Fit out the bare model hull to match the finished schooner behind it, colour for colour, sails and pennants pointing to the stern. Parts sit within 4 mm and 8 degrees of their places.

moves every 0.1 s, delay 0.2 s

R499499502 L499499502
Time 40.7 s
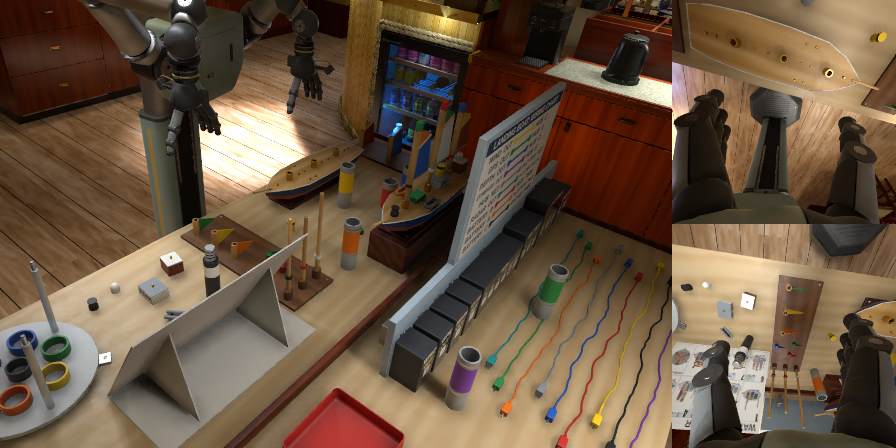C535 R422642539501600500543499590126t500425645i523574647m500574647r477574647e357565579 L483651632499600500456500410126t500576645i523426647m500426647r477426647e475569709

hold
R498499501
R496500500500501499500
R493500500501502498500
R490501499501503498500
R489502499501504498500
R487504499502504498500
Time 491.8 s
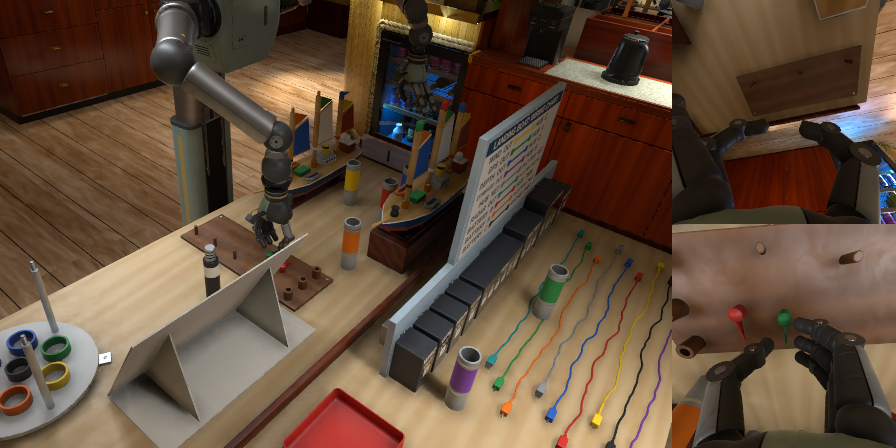C535 R475710526500600500420500560023t500479645i523519646m500519646r477520647e414596538 L574662672500600500444500583032t500526629i523397629m500476631r477397629e539564734

hold
hold
hold
R495506499500499499500
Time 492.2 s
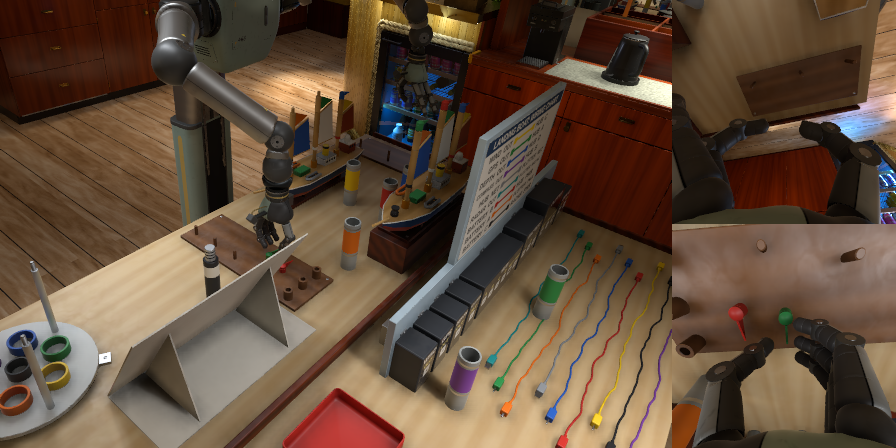C535 R476710527500600500420500560023t500479645i523519646m500519646r477520647e415596538 L574662672500600500444500583032t500526629i523397629m500476631r477397629e539564734

R491513497500498499500
R492515498
R497512500
R499507501
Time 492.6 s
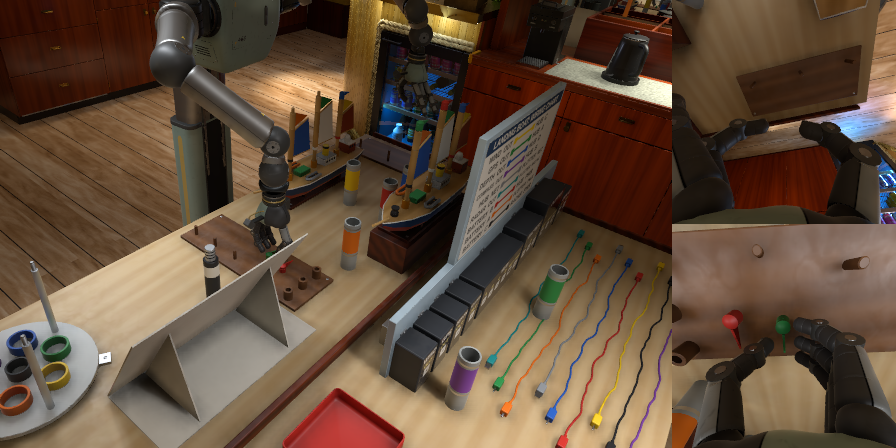C535 R474714526501600500419500559023t500479645i523519646m500519646r477520647e414597538 L574662672500600499444500583032t500526629i523397629m500476631r477397629e539564734

R500502501
hold
R499499501
Rt500501500i500499500m500499500r500498500
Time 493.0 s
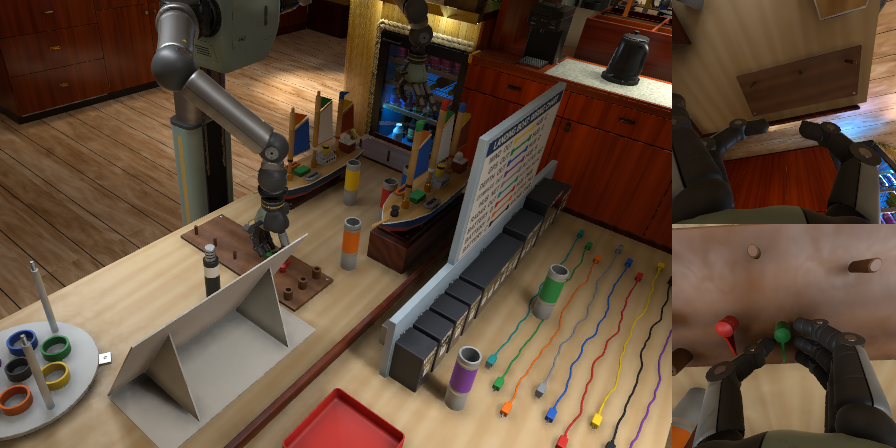C535 R473717526501600500419500559023t500479645i523519646m500519646r477520647e414599538 L574662672500600500444500583032t500526629i523397629m500476631r477397629e539564734

Rt500505500i500496500m500495500r500495500
Rr500495500
Ri500496500m500495500r500494500
Rt500505500i500496500m500495500r500494500
Rt500504500i500496500m500495500r500494500
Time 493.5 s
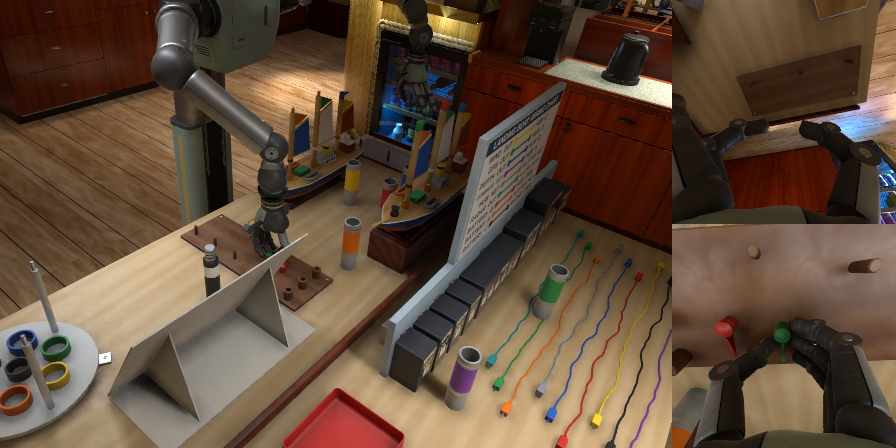C535 R473717526501600500419500559015t500483645i523516646m500516646r477516647e414599538 L574662672500600500444500583032t500526629i523397629m500476631r477397629e539564734

Rt500504500i500496500m500495500r500494500
Rt500504500i500495500m500495500r500494500
Rt500504500i500495500m500495500r500494499
Rt500502500i500501500m500495500
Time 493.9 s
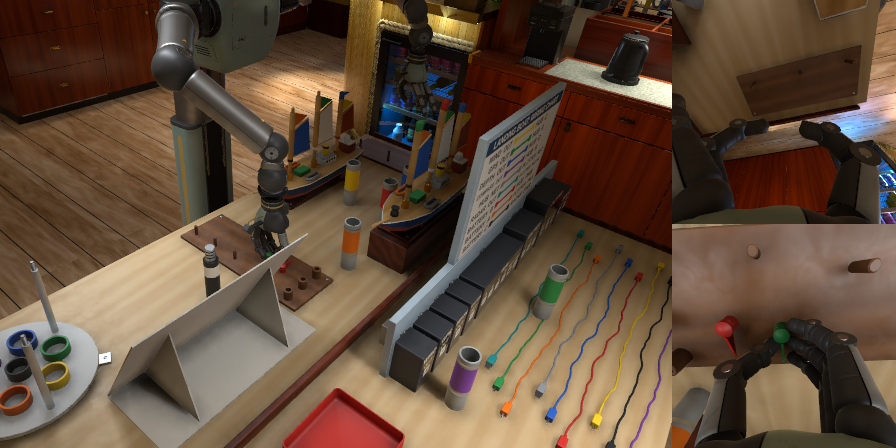C535 R473717526501600500419500559006t500487645i523512646m500510647r477509647e414599538 L574662672500600500444500583032t500526629i523397629m500476631r477397629e539564734

Ri500499499m500500499r500499499
Rt500504498i500497498m500499499r500498499
Rt500508497i500494498m500498499r500498499
Rt500508496m500497499r500497499
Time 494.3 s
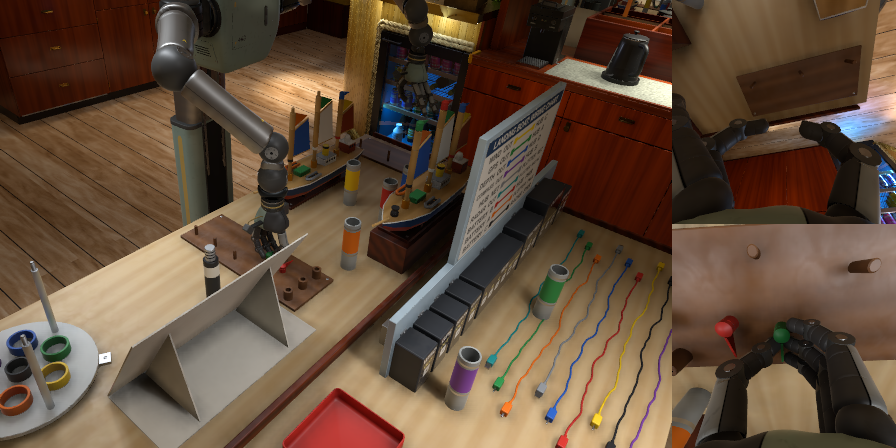C535 R473717526501600500419500559002t500488645i523512647m500507646r477506646e414599538 L574662672500600500444500583032t500526629i523397629m500476631r477397629e539564734

hold
Rt500507497m500497499r500496499
R499497501i500494498
R499492501m500496498
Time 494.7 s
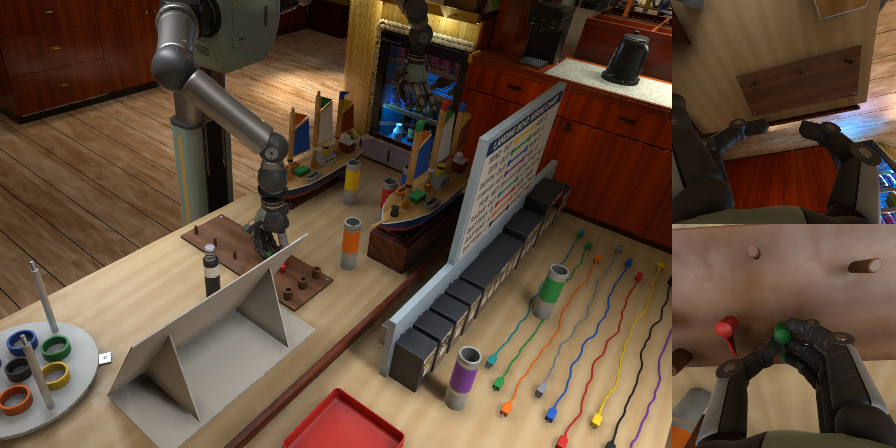C535 R473717526501600500419500559000t500490644i523511647m500507646r477506646e414599538 L574662672500600500444500583032t500526629i523397629m500476631r477397629e539564734

R500486501
R500482500
R500482501
R499489501
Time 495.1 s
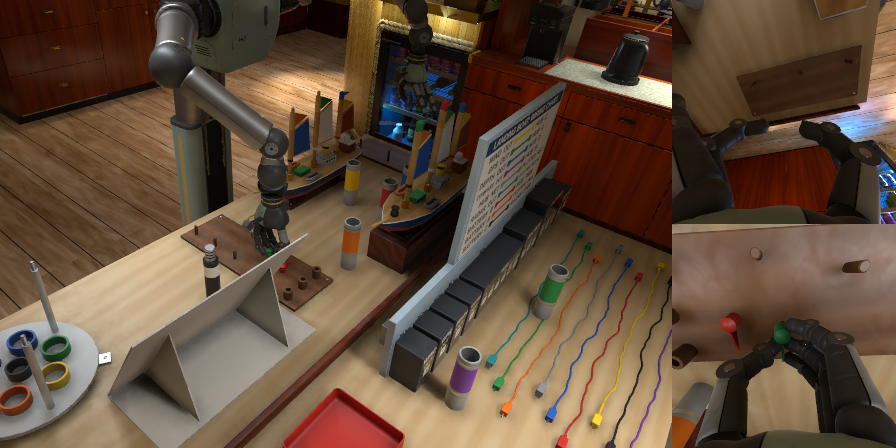C535 R473713526501600500419501559000t500489644i523511646m500506646r477505647e413598538 L574662672500600500444500583032t500526629i523397629m500476631r477397629e539564734

hold
R499499501
hold
R500496502
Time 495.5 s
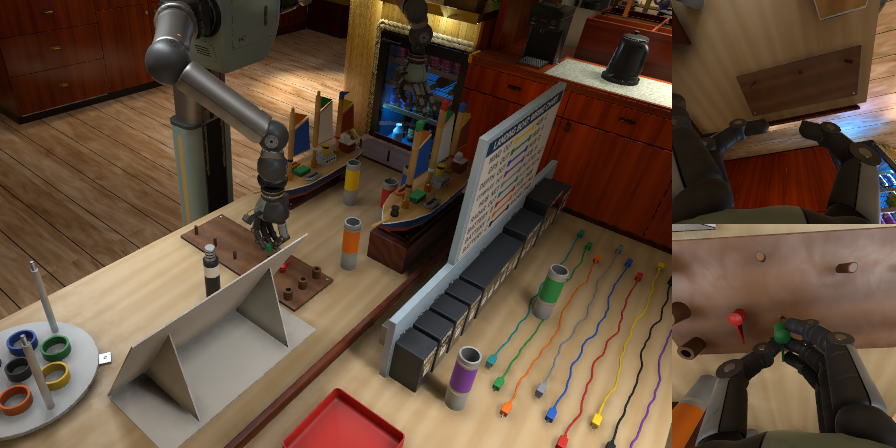C535 R473710526501600500419501559000t500489644i523511646m500506646r477505647e412596538 L574662672500600499444500583032t500526629i523397629m500476631r477397629e539564734

R503485507
R507472514
R512465524500500501500e507482501
R517463533
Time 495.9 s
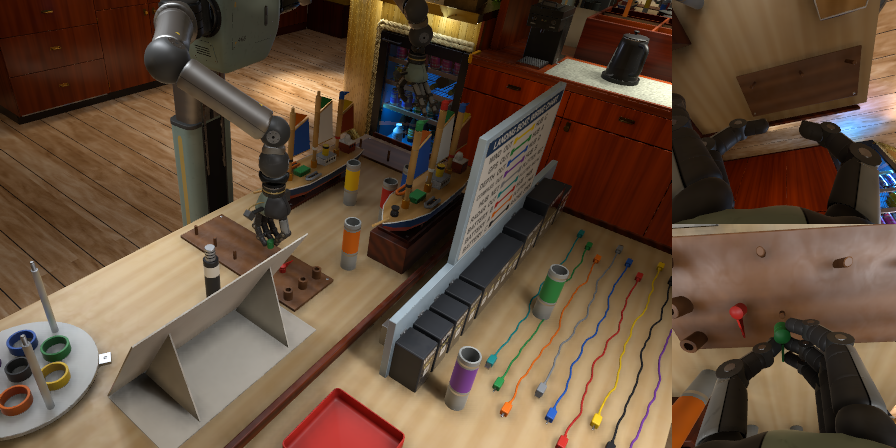C535 R474707527501600500419500559000t500489644i523511646m500506646r477505647e411595538 L574662672500600500444500583032t500526629i523397629m500476631r477397629e539564734

R520463537501500501500
R521463538
R520464538
R519464539501500501500e523482508
